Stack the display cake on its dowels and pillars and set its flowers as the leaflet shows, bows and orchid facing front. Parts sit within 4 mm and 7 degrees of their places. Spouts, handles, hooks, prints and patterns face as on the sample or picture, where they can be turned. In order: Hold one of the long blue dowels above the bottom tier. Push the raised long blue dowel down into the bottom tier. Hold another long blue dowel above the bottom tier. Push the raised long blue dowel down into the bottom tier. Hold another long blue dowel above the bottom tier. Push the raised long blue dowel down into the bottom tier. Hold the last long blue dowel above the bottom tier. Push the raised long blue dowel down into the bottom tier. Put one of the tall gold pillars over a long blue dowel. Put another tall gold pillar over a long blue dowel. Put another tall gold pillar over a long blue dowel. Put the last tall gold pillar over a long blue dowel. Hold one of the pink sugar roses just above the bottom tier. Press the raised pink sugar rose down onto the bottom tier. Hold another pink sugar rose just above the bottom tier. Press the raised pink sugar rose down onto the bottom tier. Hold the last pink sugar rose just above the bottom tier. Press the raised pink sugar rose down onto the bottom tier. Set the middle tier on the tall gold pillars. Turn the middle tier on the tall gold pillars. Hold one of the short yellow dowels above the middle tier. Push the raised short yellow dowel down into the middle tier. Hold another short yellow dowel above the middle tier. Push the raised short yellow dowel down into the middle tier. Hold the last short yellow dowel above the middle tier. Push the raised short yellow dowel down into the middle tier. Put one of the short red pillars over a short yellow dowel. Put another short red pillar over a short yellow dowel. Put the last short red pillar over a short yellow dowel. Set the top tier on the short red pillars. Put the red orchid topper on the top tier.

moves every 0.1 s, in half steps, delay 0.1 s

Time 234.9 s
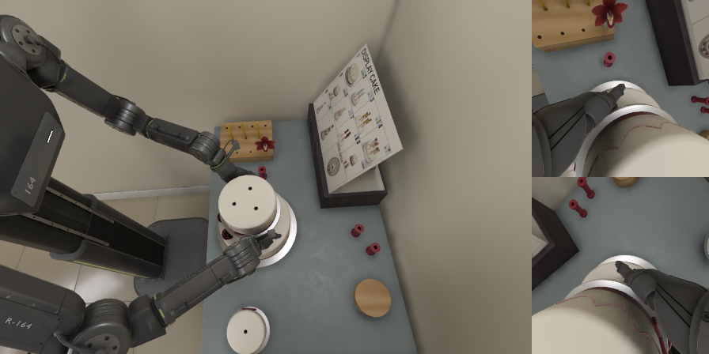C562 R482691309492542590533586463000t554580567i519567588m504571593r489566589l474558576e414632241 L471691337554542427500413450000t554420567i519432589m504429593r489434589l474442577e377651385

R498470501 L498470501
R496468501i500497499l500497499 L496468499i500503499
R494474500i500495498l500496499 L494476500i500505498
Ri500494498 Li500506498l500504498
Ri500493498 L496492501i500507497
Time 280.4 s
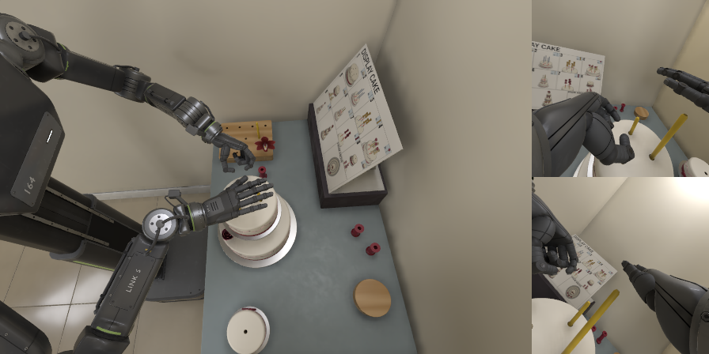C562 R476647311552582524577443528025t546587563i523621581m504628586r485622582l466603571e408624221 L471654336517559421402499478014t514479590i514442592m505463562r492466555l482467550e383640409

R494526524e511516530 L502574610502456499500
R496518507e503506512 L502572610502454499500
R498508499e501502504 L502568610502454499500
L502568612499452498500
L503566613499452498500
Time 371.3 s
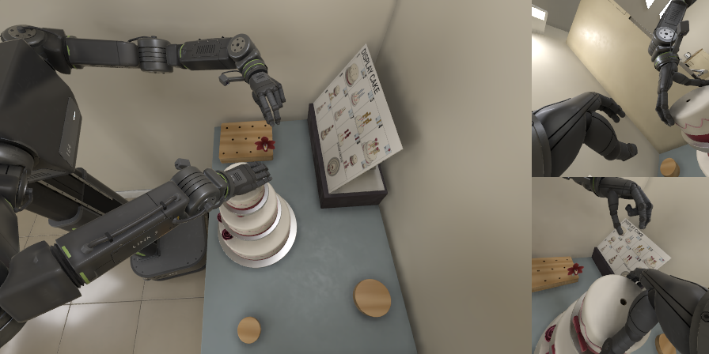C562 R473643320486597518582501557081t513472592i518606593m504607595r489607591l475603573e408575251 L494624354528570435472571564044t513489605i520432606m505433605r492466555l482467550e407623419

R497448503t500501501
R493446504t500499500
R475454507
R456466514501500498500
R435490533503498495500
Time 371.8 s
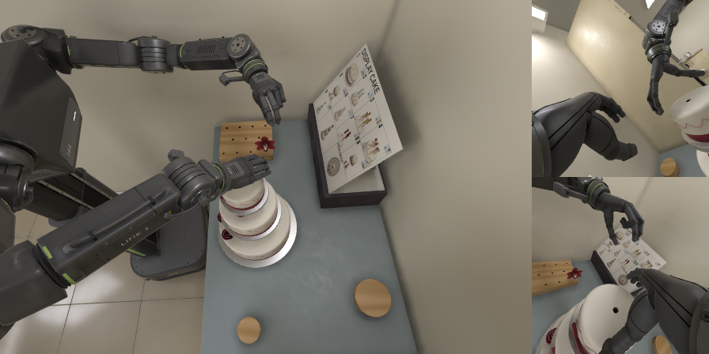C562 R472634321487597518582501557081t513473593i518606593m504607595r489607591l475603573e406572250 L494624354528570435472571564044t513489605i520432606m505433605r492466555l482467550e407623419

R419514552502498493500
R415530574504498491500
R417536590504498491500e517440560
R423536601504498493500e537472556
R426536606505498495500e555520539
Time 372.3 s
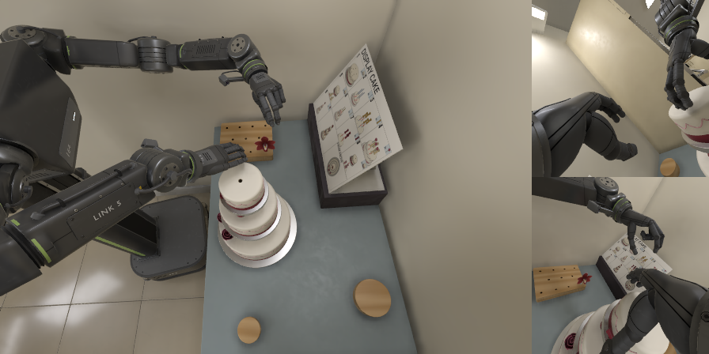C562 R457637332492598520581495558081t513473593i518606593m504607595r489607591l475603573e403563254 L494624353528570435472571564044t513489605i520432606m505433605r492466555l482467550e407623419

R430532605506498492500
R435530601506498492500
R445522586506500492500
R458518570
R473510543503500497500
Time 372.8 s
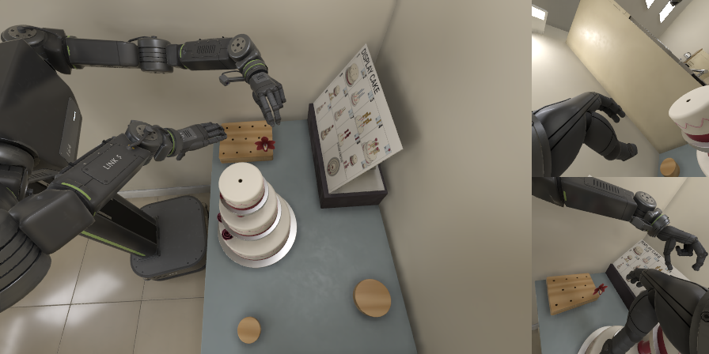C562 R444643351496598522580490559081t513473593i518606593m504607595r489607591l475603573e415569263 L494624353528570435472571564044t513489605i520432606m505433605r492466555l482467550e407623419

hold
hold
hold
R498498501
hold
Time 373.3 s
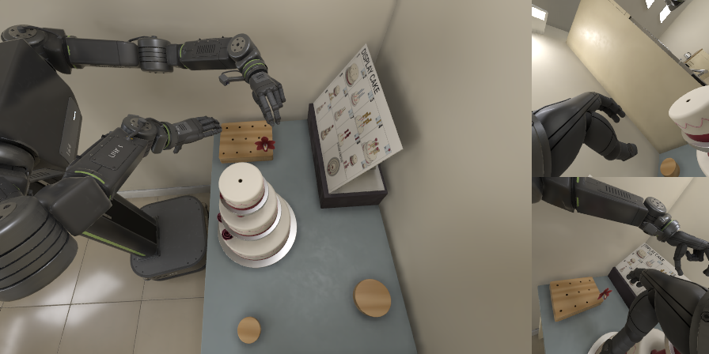C562 R440645358498597523580488559081t513473593i518606593m504607595r489607591l475603573e419572267 L494624354528570435472571564044t513489605i520432606m505433605r492466555l482467550e407623419

Lt500502500i499497500m500504498
Lt500508501i497490501m499518490
Lt500516500i495484500m499528474
Lt500518498i495484498m500524467
Lt500513498i495490498m501512473
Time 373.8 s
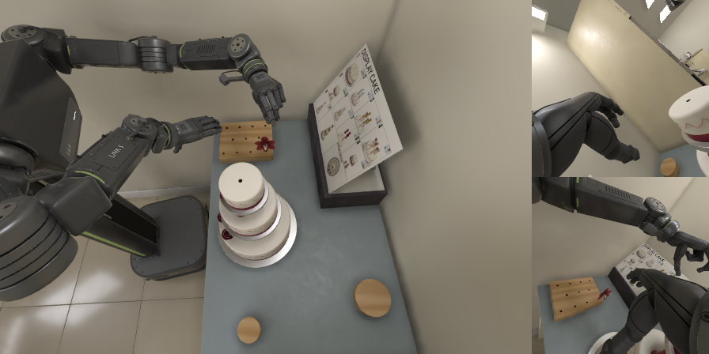C562 R440645359498597523580488559081t513473593i518606593m504607595r489607591l475603573e419572267 L494624354528570435472571564049t512498606i517421606m504452593r492466555l482467550e407623419

hold
Li499498499m500502494
Lm500500495
hold
hold
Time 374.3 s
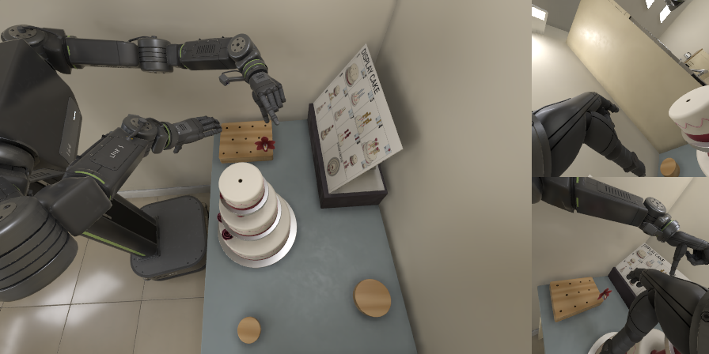C562 R440645358498597523580488559081t513473593i518606593m504607595r489607591l475603573e419572267 L494624354528570435472571564059t512510603i513413605m505464565r492466555l482467550e407623419

R498490501e502492501 L496490501e502486499
R498476501e502478501 L496476501e502472499
R496458501e501460502 L496456501e502456499
R496442501e496446501 L494442502e503446497
R496440501e496444501 L494438502e503444497
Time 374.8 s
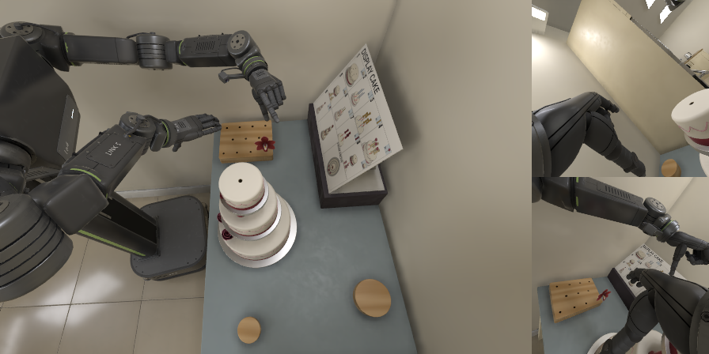C562 R440643358498597523580488559081t513473593i518606593m504607595r489607591l475603573e419568267 L494622354528570435472571564059t512511603i513414605m505463563r492466555l482467550e407620419

R496444501e499446502 L494442502e503446495
R498450501e502450501 L496448501e501448496
R498450501e503450503 L496448501e501448496
R498448501e502450501 L497448503e501446496
R496446501e502448501 L497446503e501446496
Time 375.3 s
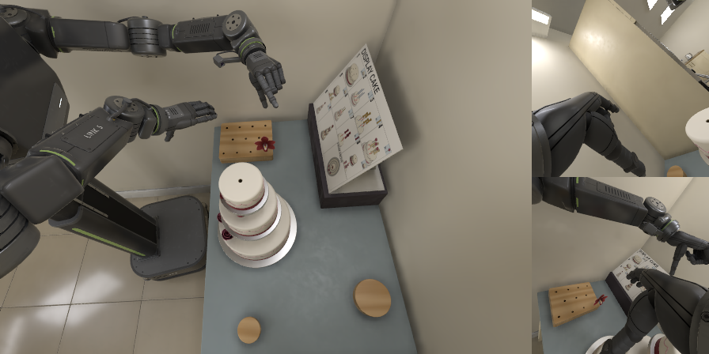C562 R440630358498597523580488559081t513473593i518606593m504607595r489607591l475603573e418557267 L494609354528570435472571564059t512511603i513414605m505463563r492466555l482467550e407608419

R497448503e503450503 L496448501e501446496
R497456503e505458503 L496456501e500452494
R497472503e507472504 L496472501e500464494
Re507486502
R498498501
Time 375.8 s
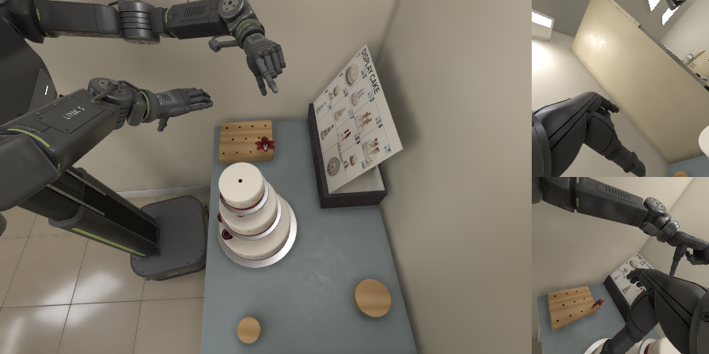C562 R440620358498597523580487559081t513473593i518606593m504607595r489607591l475603573e418547267 L494599354528570435472571564059t512511603i513414605m505463563r492466555l482467550e407598419

hold
hold
hold
hold
hold
R496498501 B502499496
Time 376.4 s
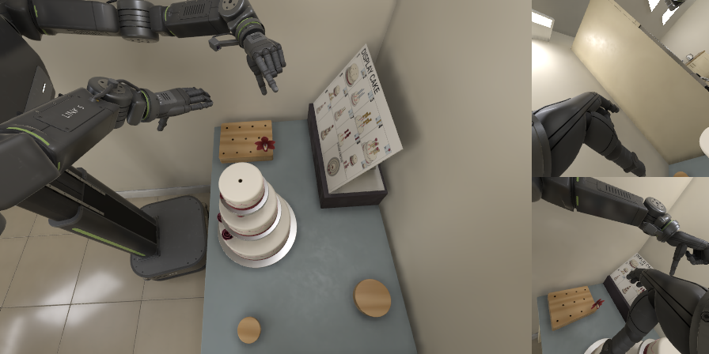C562 R440620358498597523580488559081t513473593i518606593m504607595r489607591l475603573e419546267 L494599354528570435472571564059t512511603i513414605m505463563r492466555l482467550e407597419

B507498485
B513496471
B519493457
B524491446
L500500494 B529489436
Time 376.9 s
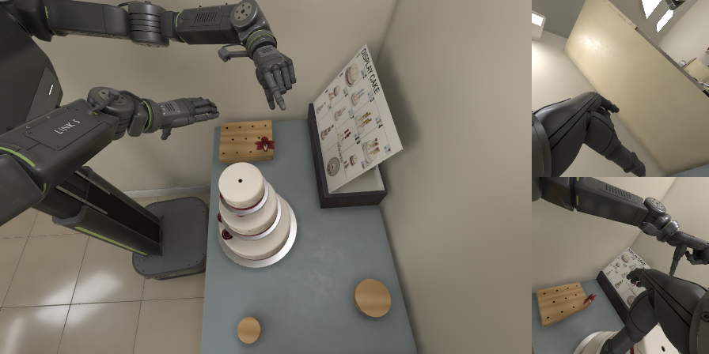C562 R446620348500597523585488551081t513473593i518606593m504607595r489607591l475603573e418546260 L499599338522570432478571566060t512511603i513414605m505463563r492466555l482467550e417597412

B532488429
B534487424
B535486422
B535486422
B533487425
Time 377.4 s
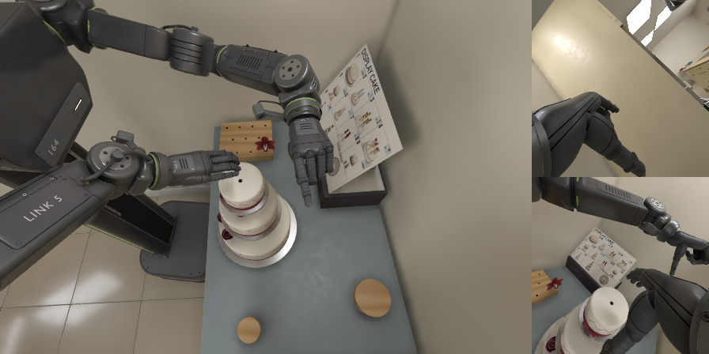C562 R460620313506597523595488527081t513473593i518606593m504607595r489607591l475603573e409546237 L509599290503570429496571570060t512511603i513414605m505463563r492466555l482467550e448597385

B530488431
B527489440
B522492450
B517494462
B511496476
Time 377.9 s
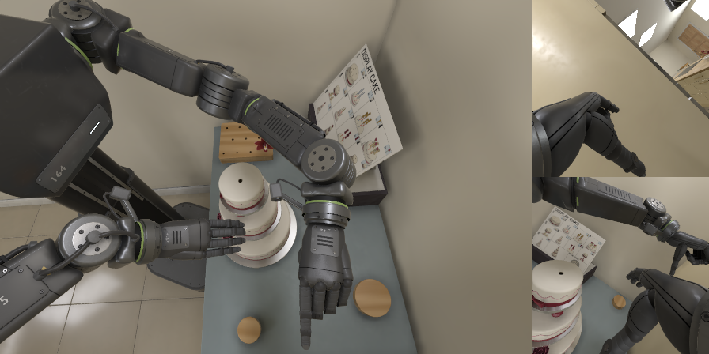C562 R463620281511597521599488505081t513473593i518606593m504607595r489607591l475603573e396546218 L506599248487570430512571569059t512511603i513414605m505463563r492466555l482467550e468598353

B505498490
hold
hold
hold
hold
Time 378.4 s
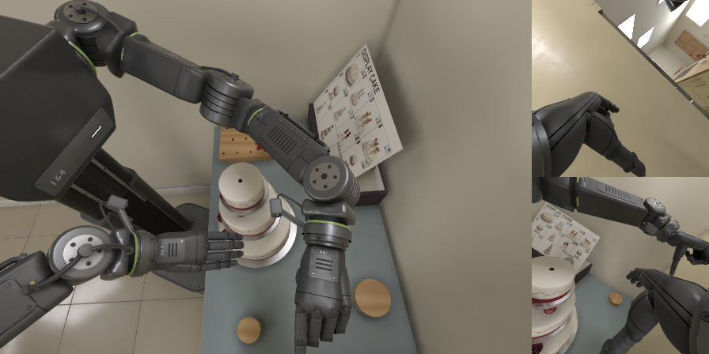C562 R463620278512597520599487503081t513473593i518606593m504607595r489607591l475603573e393546215 L504599244486570430514571569059t512511603i513414605m505463563r492466555l482467550e471598347

hold
hold
hold
hold
hold
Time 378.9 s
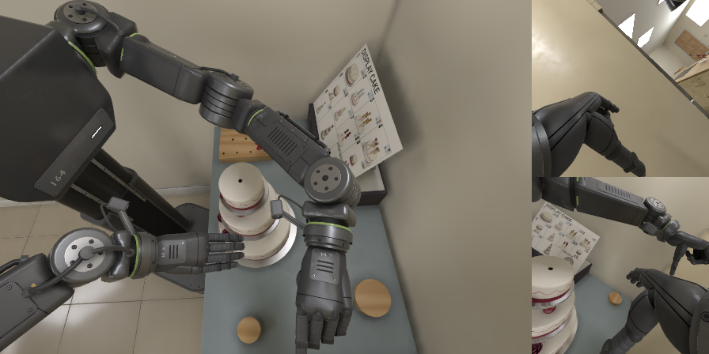C562 R463620278512597520599488503081t513473593i518606593m504607595r489607591l475603573e393546215 L505599243485570430514571569059t512511603i513414605m505463563r492466555l482467550e471597346

hold
hold
hold
hold
hold
hold
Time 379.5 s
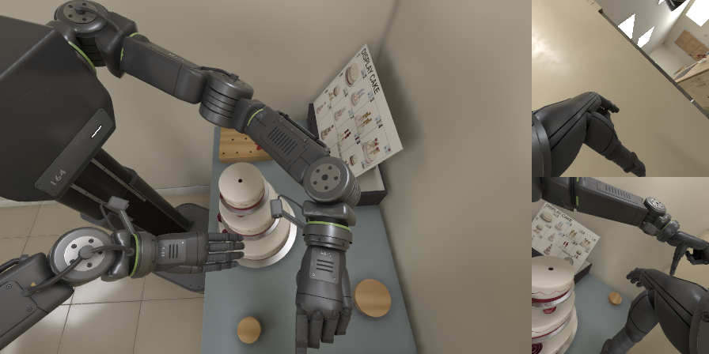C562 R463620278512597520599488503081t513473593i518606593m504607595r489607591l475603573e393546215 L504599243485570430514571569059t512511603i513414605m505463563r492466555l482467550e471597346

hold
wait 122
Le495504489
Le489512482
Le483518476
Le480518472
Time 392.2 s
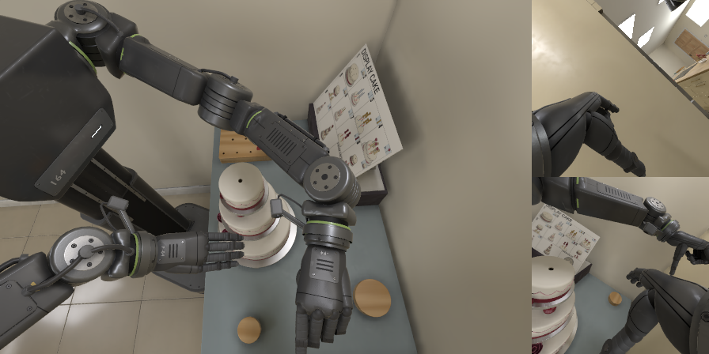C562 R463620278512597520599488503081t513473593i518606593m504607595r489607591l475603573e393546215 L504599243485570430514571569059t512511603i513414605m505463563r492466555l482467550e470598346

hold
Le489508482
hold
hold
hold
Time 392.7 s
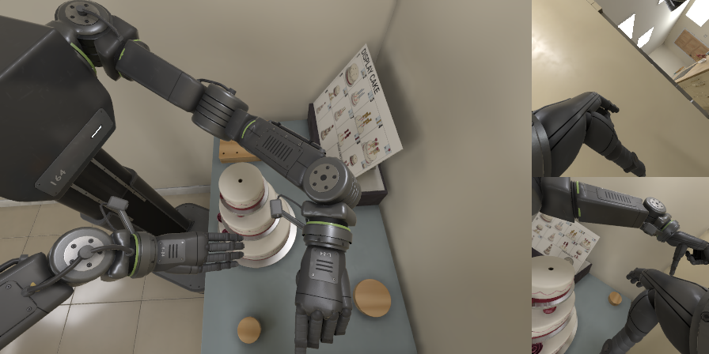C562 R463620278512597520599488503081t513473593i518606593m504607595r489607591l475603573e393546215 L504599243485570430514571569059t512511603i513414605m505463563r492466555l482467550e467602342

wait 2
L497506526499496502500t500491500i499506499
L498516552498492507500t501487497i500512493
L500528589497486511500t500485490i500513490
L499536615496482514500t500488487i500510487
L498542632496478516500t500489490i500509492
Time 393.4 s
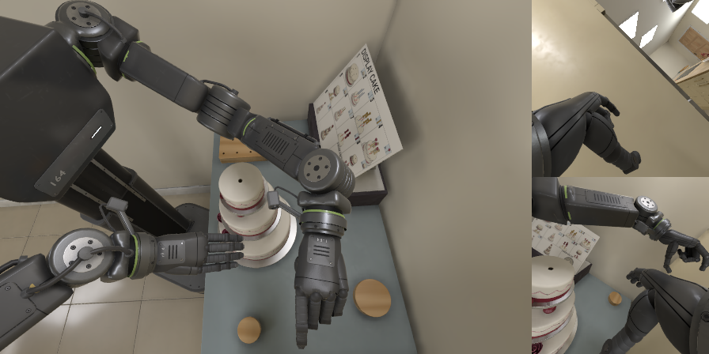C562 R463620278512597521599488503081t513473593i518606593m504607595r489607591l475603573e393546215 L505601250486569429509572569039t513497600i513427599m505463563r492466555l482467550e468609350

L496544634495478518500t501489495i501510496
L496546634495476520500t500497500i500502499
L498546634495476520500t500491498i501509498m500500498r500499498l500500498e460558624
L498546634495474520500t500498500i500502501m500500499r500500501l501500500e452548624
L498546632494474523500i500502501m500500501r500500501e444540620
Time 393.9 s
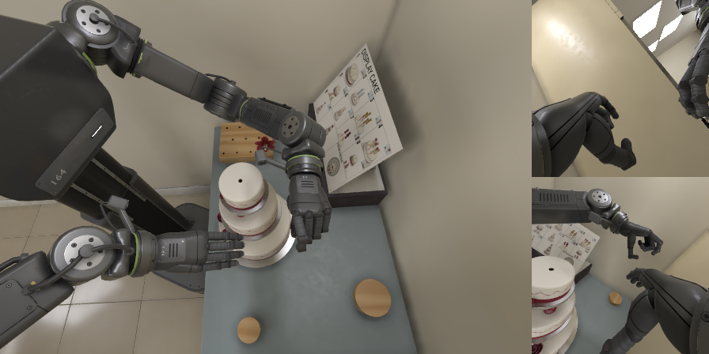C562 R463620278512597520599488503081t513473593i518606593m504607595r489607591l475603573e393546215 L504611277491565425487574566021t513484591i514438591m505463562r492466555l482467550e462627377

L498550632494474523500t500502500i500501500m500500501r500500501l500500501
L495552630494472523500t501500500i500499500
L493556629494470524500t500499500i500499500
L490560626494468524500
L487564622493468527500
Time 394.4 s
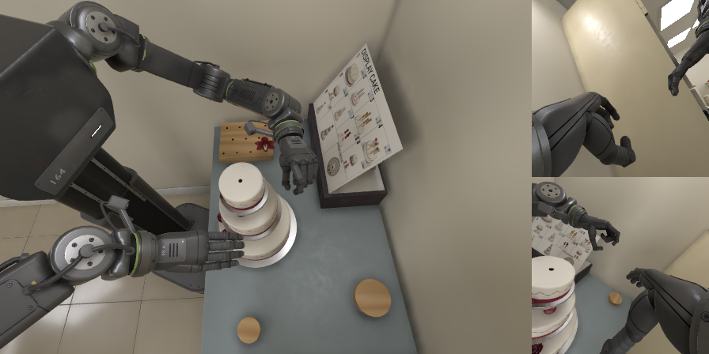C562 R463620278512597520599488503081t513473593i518606593m504607595r489607591l475603573e393546215 L504621305497561421462573557018t514482591i514440591m505463562r492466555l482467550e447635402

L484568621493466527500
L482572619493464527500
L481574616493464527500
L478578614493464527500
L476580613494464529500
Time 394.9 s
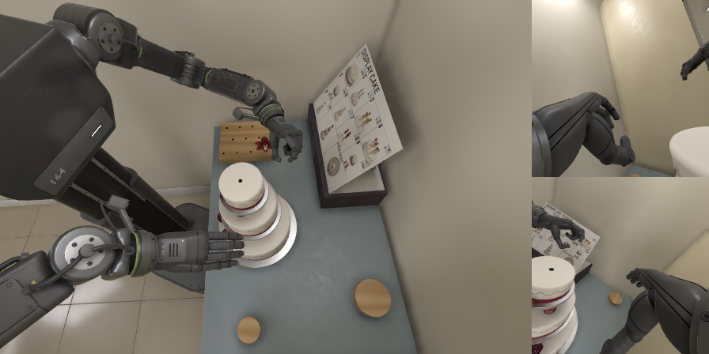C562 R463620278512597520599488503081t513473593i518606593m504607595r489607591l475603573e393546215 L501636331506557418436566541018t514482591i514439591m505463562r492466555l482467550e425637419

L473584611494462529500
L472586608494462529500
L472588606494462529500
L469590604495464526500
L467592603495464526500
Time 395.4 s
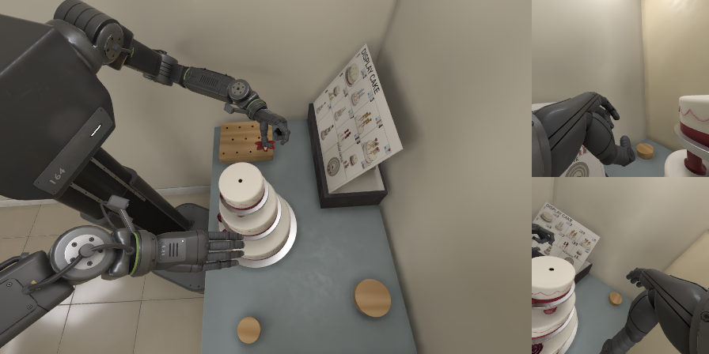C562 R463620278512597520599488503081t513473593i518606593m504607595r489607591l475603573e393546215 L496653354517554418416552517018t514482591i514439591m505463562r492466555l482467550e402638423

L466594599495464526500e422502483
L463596598495464526500e432502480
L463598596495466526500e441504475
L462598594494468524500e450506469
L462598592494468524500e462508467
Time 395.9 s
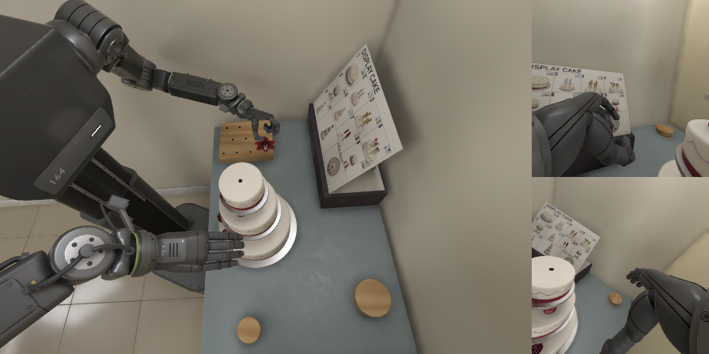C562 R463620278512597520599488503081t513473593i518606593m504607595r489607591l475603573e393546215 L489673375527555421406535492018t514482591i514439591m505463562r492466555l482467550e385639419

L462600592494470523500e472510466
L463600589496470522500e483512469
L464602587495472520500e496516470
L466602585497474519500
L468606584497474519500
